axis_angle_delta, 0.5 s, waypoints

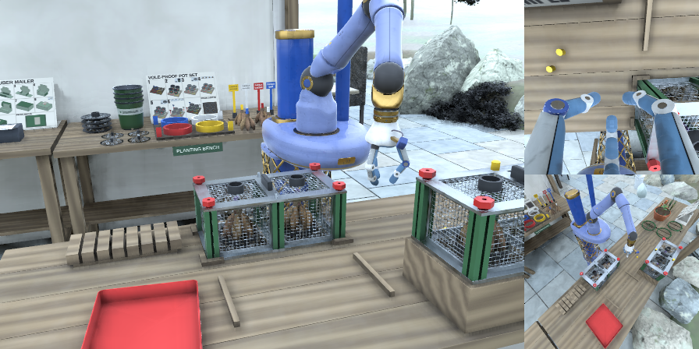R 531 -10 178, -1 0 -100, -55 -84 1, 38, tips 0 -27 146, 23 13 146, -23 14 146. Base. Camera 1537 -595 584, -91 24 -33, 27 96 -3

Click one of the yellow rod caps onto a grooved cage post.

position: 6.4 11.6 -6.4; rotation: 0.02 -0.01 1.00 29.1; gripper: 3.8; thumb: 0.0 0.0 0.0; index: 0.0 0.0 0.0; middle: -0.1 0.0 0.0
base: 0.0 0.0 0.0
